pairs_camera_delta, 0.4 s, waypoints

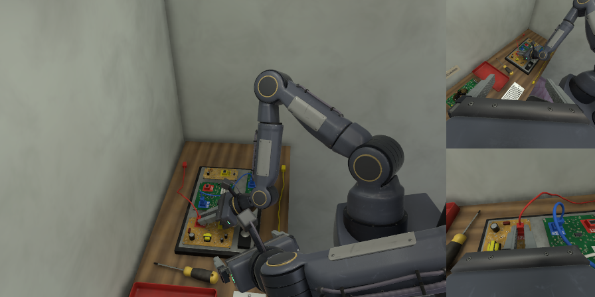R -63 220 1272, -82 37 44, 15 -61 78, 14. L 47 189 756, -19 3 98, 91 -37 19, 110. Base. Camera 1778, -5 -79 -61

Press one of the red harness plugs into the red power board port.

R: position x=+1 y=+0 z=+0 rotation rx=-0.3 ry=+0.9 rz=-1.1 grip=+15 | L: position x=-2 y=+0 z=+1 rotation rx=-0.1 ry=+0.0 rz=+0.0 | base forward=+0 left=+0 turn_left=+0.0
